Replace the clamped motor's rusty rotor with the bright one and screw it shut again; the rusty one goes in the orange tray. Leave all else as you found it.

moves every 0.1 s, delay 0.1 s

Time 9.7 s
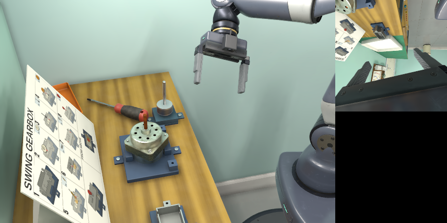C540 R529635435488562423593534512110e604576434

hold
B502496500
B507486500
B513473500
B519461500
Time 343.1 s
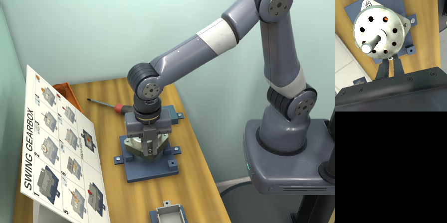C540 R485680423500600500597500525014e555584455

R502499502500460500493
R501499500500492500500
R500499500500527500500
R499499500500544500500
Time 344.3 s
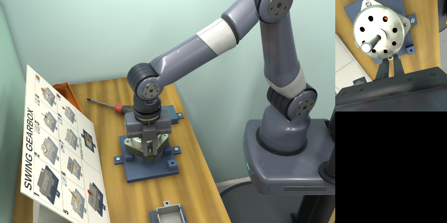C540 R485680423500600500597500525014e555584455

R502499502499460500493
R500499501499493500500
R499499500500527500500
R498499500501544500500
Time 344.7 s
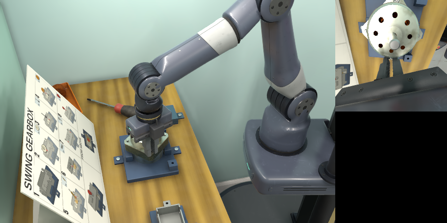C540 R486680423500600500585500552010e555584455

R498499500500546500500
R499499501500546501496
R499499501500541501510
R501499501500508500504
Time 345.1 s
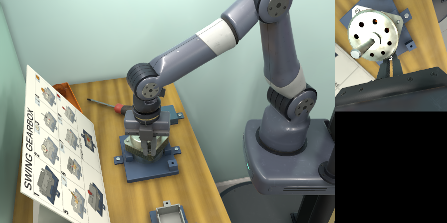C540 R485680423500600500599500487010e554585455

R502499501500473500500
R503500501500457500500
R503500501500454500500
R502499501500453500500
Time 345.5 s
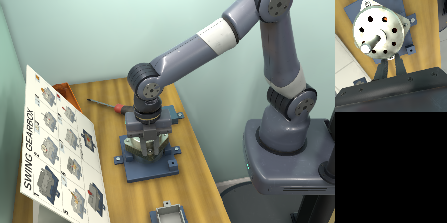C540 R486680423500600500597500525020e555584455

R502499502500460500500
R501499501500492500493
R499499500500527500500
R498499500500544500500
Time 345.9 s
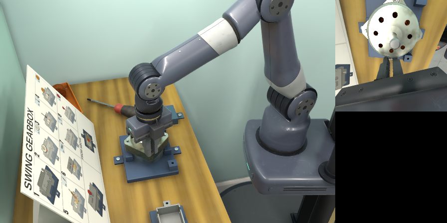C540 R486680423500600500585500553010e555584455

R498499500500547500500
R498499501500547501497
R499499501500540501504
R501499501500508500500
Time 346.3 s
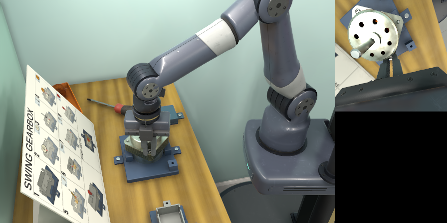C540 R485680423500600500599500488013e554585455

R502500501500473500500
R503500501500457500500
R503499501500454500500
R502499501500453500500
